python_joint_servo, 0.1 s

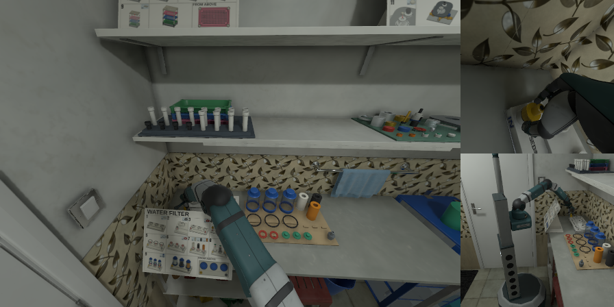R joints -18 61 71 11 0, 738 236 69, 0 0 -100, 95 31 0, 24, tips 15 20 124, 16 73 125, 6 44 72. Torso joints 731. Base. Camera 27 149 847, 83 -23 -50, -27 -96 0
arm.servo_j([-0.314, 1.066, 1.234, 0.199, 0.001])
arm.gripper.move(0.024)
arm.move_thumb(0.015, 0.020, 0.124)
arm.move_index(0.016, 0.073, 0.125)
arm.move_middle(0.006, 0.044, 0.072)
torso.move(0.731)
base.move(0.000, 0.000, 0.000)

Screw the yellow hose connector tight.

arm.gripper.move(0.015)
arm.move_thumb(-0.004, 0.027, 0.124)
arm.move_index(0.034, 0.066, 0.125)
arm.move_middle(0.006, 0.044, 0.071)
